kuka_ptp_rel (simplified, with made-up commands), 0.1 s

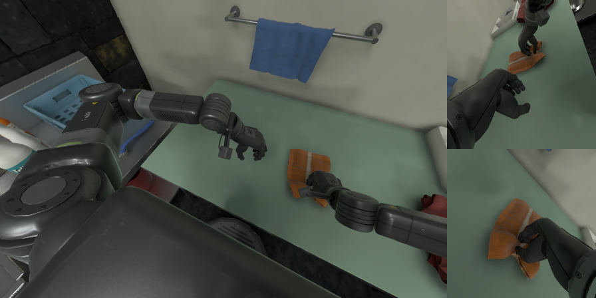R joints 85 53 -121 131 16 -64 97, 382 -173 23, 6 0 -100, 99 14 6, 8, tips 16 39 123, 21 61 125, 4 63 125, -13 58 122, -28 59 110. L joints 73 51 -81 130 66 -58 19, 348 72 128, 0 0 -100, -47 88 0, 32, tips 15 -23 124, 21 -70 125, 4 -70 125, -12 -70 121, -28 -72 109. Torso joints 298. Base. Head 26 54. Camera 73 31 576, 49 25 -83, 43 -90 -2

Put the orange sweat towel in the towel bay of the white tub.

R: PTP_REL {A1 0.50, A2 0.20, A3 0.21, A4 0.38, A5 0.67, A6 -0.15, A7 -0.36}
R: GRIP(0.0)
L: GRIP(31.8)
